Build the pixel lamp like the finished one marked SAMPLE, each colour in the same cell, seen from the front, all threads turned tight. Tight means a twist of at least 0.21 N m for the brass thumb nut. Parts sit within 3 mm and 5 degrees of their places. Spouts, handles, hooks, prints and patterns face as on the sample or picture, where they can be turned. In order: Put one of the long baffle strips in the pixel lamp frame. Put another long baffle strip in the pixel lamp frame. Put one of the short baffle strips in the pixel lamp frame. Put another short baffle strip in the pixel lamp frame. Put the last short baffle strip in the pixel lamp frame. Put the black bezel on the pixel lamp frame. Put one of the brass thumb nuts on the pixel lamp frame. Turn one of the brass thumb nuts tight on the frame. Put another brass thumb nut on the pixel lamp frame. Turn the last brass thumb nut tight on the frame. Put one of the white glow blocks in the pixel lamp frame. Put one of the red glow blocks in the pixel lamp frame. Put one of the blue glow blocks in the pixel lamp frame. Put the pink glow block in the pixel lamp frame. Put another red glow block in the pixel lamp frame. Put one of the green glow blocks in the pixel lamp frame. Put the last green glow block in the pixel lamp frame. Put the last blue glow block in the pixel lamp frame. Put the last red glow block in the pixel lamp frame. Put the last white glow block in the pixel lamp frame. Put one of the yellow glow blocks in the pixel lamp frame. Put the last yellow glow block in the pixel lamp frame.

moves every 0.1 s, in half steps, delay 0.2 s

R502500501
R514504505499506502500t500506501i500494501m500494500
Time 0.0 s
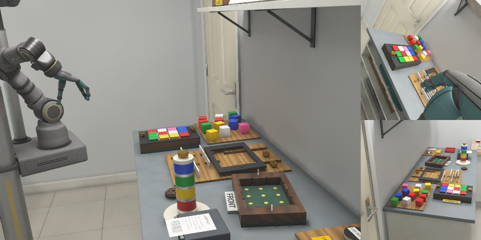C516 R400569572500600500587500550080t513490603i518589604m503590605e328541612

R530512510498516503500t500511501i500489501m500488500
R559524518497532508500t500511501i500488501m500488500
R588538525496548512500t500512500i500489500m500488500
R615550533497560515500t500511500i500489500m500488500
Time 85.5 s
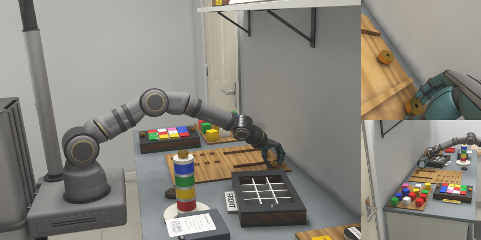C516 R576638566516598507590482540029t513517605i517559606m504557606e474569539

Rt500503499i500497499m500498499
Rt500508498i500495498m500497498
Rt501514496i500493497m500496497
Rt501516496i500492497
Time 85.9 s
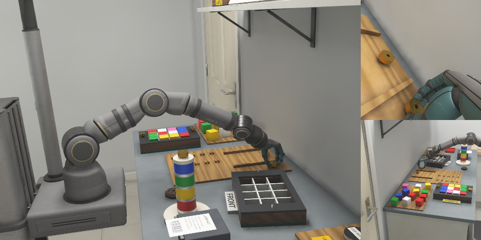C516 R576638566516598507590482540023t513518605i517555606m503552606e474569539

Rm501495498
R500496497i500491498
R500486497
R500472497m500494498
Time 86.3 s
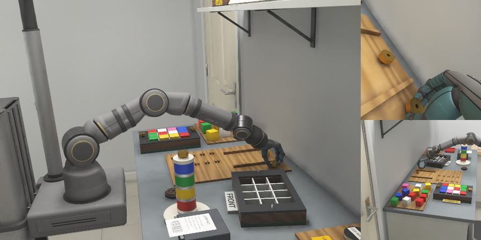C516 R576639566516598507590483540021t513520604i518554605m503553605e474569539

R500448497e487482511
R496428492
R478418469
R458424439500502500500
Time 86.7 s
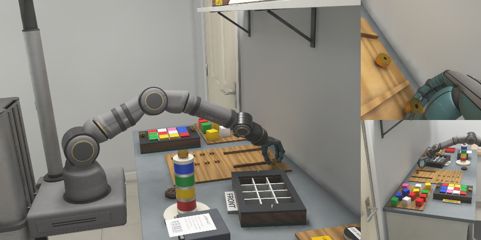C516 R576635566516598507590483540021t513520604i518554605m503553605e473567540

R437448406
R426474391500504500500
R425494390
R432504400
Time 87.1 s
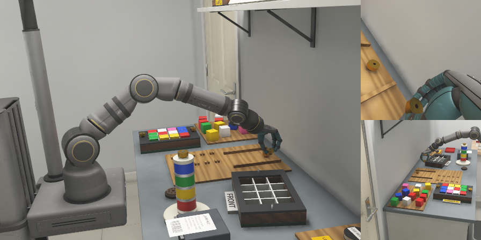C516 R571622557517598507590482539021t513520604i518554605m503552605e466555536

R449512425499502502500
R465516449
R482514474
hold
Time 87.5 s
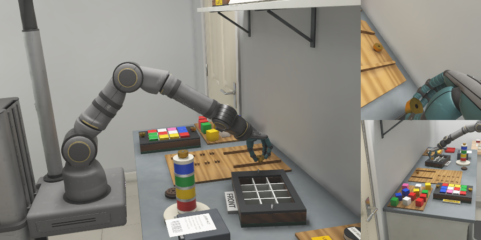C516 R559622540517598507591482537021t513520604i518554605m503552605e459544525

hold
hold
hold
hold
R503502500500500503500
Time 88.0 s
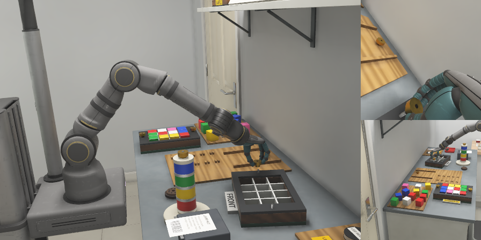C516 R556623536516598506591482537021t513520604i518554605m503552605e458543523

R503504500501500506500
R506506499501498508500
R504506498501498508500
R503506500
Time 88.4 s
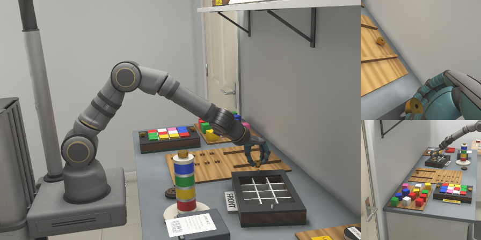C516 R556624536514599506592484537021t513520604i518554605m503552605e458544523

R500508500
R501508498
R501508498t502515496m500495498
R501510498
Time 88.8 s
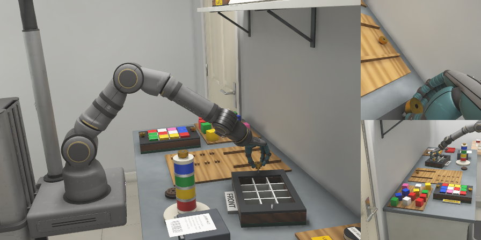C516 R557625537511599507592487538021t513520604i518554605m503552605e460545524

R500510500
hold
hold
hold
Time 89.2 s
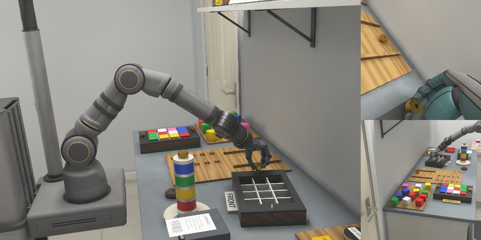C516 R557627536511599507592487538020t514520604i518554605m503552605e461546524

R500502500
R500504500500504500500e500500510
R500504500500516500500
R500502500500532500500
R500500500500544500500
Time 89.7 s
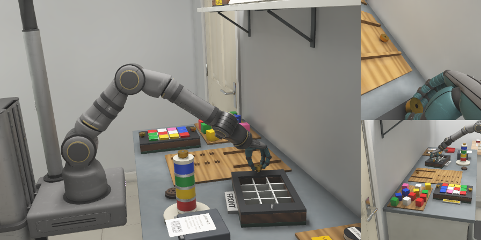C516 R557628536511599507592487537020t514520604i518554605m503552605e461546524

R500500500500548500500
R500502500500548500500
R500502500500548500500
R501502498499550502500
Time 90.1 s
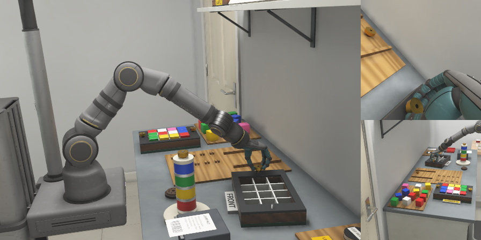C516 R557628536513599504598487516020t513520604i519554605m503553605e459545531

R501500498499550502500
R503500500498550499500
R503500500498548499500
R503500500498548499500
